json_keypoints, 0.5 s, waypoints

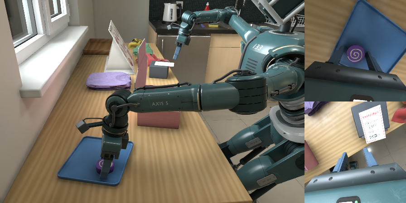R 458 -277 152, 25 0 -97, -1 -100 0, 50. L 562 513 18, 23 7 -97, 34 -94 1, 66. Base. Camera 332 1012 488, 17 -88 -43, -98 -21 4
{"right": {"points": [428.4, -276.3, 268.4, 458.2, -241.9, 152.1, 457.5, -311.4, 152.1]}, "left": {"points": [533.9, 504.7, 134.9, 576.4, 472.7, 19.1, 546.9, 553.5, 17.9]}, "base": [0.0, 0.0, 0.000]}

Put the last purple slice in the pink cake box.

{"right": {"points": [427.5, -276.4, 266.9, 458.5, -242.1, 150.9, 458.2, -311.7, 151.1]}, "left": {"points": [534.1, 504.8, 133.7, 575.5, 475.4, 17.9, 548.2, 550.5, 16.6]}, "base": [-0.1, 0.0, 0.000]}
